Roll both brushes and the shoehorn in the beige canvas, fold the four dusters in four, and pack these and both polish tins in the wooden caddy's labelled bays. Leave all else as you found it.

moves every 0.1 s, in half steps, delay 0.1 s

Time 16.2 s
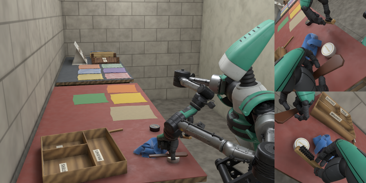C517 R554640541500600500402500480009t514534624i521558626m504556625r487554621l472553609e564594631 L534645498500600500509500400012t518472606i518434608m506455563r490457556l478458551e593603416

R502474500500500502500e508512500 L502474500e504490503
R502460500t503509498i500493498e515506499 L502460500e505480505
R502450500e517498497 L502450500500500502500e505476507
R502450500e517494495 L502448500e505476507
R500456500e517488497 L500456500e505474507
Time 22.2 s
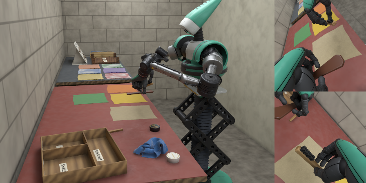C517 R514615671498600506407501463008t515534624i521558626m504556624r487554621l472553609e520590757 L506616623500600500537500407012t517472606i518434608m506455563r490457556l478458551e585586563

R474546507517514506500 L496504491500480500500
R476548507519514506500 L496504491500482500500
R476548505519514506500 L496504491500482502500
R476546505517514506500 L494504491500480502500
R476544505518514504500 L494504491500480500500
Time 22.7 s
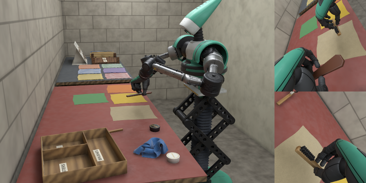C517 R507628673495597523403501476008t515534624i521558626m504556624r487554621l472553609e520593751 L505617621500600500553500415012t517472606i518434608m506455563r490457556l478458551e589584561

R479544504518514504500e498502471 L495504493500482500500
R481542504517514506500 L496504491500482500500
R485542503513510505500 L496504491500480500500
R487546503509506504500 L496506491500480500500
R489550504506504501500 L496506491500482500500
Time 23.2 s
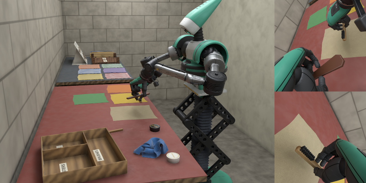C517 R502640675496592538401501487008t515534624i521558626m504556624r487554621l472553609e520595744 L503618618500600500568500427012t517472606i518434608m506455563r490457556l478458551e592583561

R491552502t503508498m501499501 L495504493500482502500
R498552502 L495502493500482502500
R500546500 L495502493500482500500
R502536500e504508501 L497502493500486500500
R500524500 L499502496500492500500
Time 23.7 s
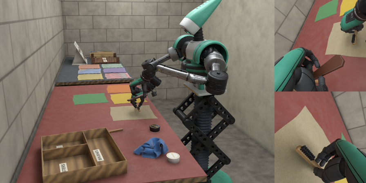C517 R500654675496592540401501488008t515533624i521558626m505556625r487554621l472553609e523599744 L502620616500600500580500439012t517472606i518434608m506455563r490457556l478458551e594582560

R500512500 L498502498500496500500
L500500500
hold
hold
R500500500
R500502500
